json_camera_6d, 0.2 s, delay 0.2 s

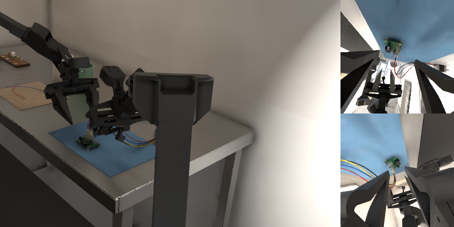R -170 44 955, -57 43 70, -74 10 -67, 29. L -238 11 1058, 39 89 -24, 78 -17 61, 66. Camera 520, 9 -91 -41
{"right": {"position": [-0.170, 0.044, 0.955], "rotation": [0.357, 0.896, -0.263, -0.739, 0.099, -0.666], "gripper": 0.029}, "left": {"position": [-0.238, 0.011, 1.058], "rotation": [-0.499, 0.420, 0.758, 0.776, -0.173, 0.606], "gripper": 0.066}}

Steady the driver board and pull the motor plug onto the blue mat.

{"right": {"position": [-0.170, 0.044, 0.955], "rotation": [0.358, 0.896, -0.263, -0.739, 0.100, -0.667], "gripper": 0.029}, "left": {"position": [-0.234, 0.016, 1.056], "rotation": [-0.496, 0.426, 0.756, 0.777, -0.171, 0.606], "gripper": 0.066}}
